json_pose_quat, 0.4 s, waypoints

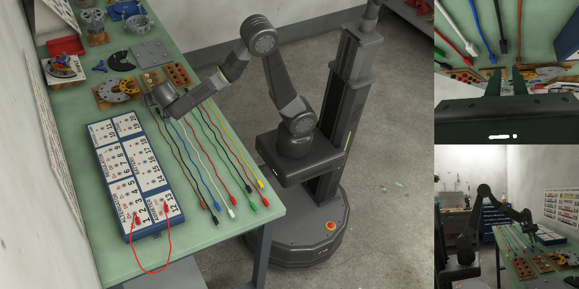R 542 -265 53, 0 -71 -71, 100 -1 0, 19. Base. Camera 826 958 1146, -27 -62 -74, -91 42 -1
{"arm": {"position": [0.542, -0.265, 0.053], "rotation": [0.269, 0.655, 0.652, -0.271], "gripper": 0.019}, "base": [0.000, 0.000, 0.000]}

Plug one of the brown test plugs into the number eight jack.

{"arm": {"position": [0.562, -0.298, 0.042], "rotation": [0.281, 0.622, 0.684, -0.257]}}
